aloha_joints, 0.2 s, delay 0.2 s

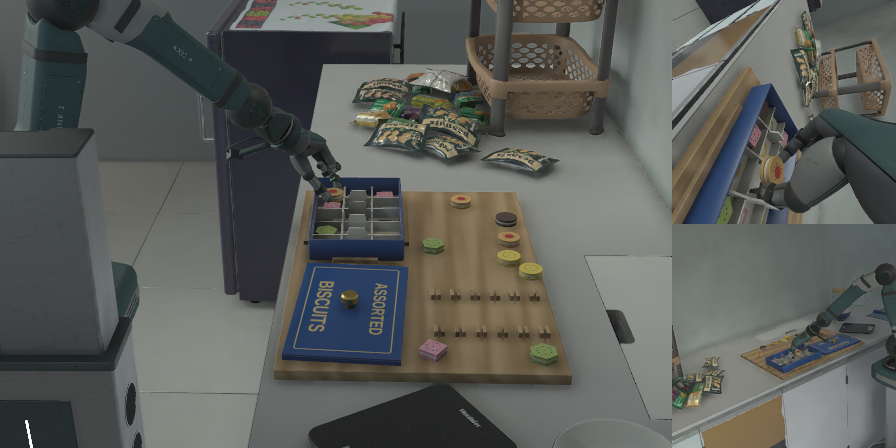R joints 56 4 129 -1 -46, 327 -419 90, -18 -50 -85, 93 -36 1, 18, tips 15 23 124, 15 69 126, 7 43 70. Torso joints 535. Base. Camera -1228 -470 783, 90 3 -44, 2 -100 -1
[0.976, 0.078, 2.249, -0.020, -0.799, 0.19, 0.015, 0.023, 0.124, 0.015, 0.069, 0.126, 0.007, 0.043, 0.070, 0.535, 0.000, 0.000, 0.000]

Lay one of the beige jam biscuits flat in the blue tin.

[0.969, 0.128, 2.297, -0.107, -0.793, 0.03, 0.015, 0.026, 0.124, 0.015, 0.066, 0.125, 0.007, 0.043, 0.070, 0.535, 0.000, 0.000, 0.000]
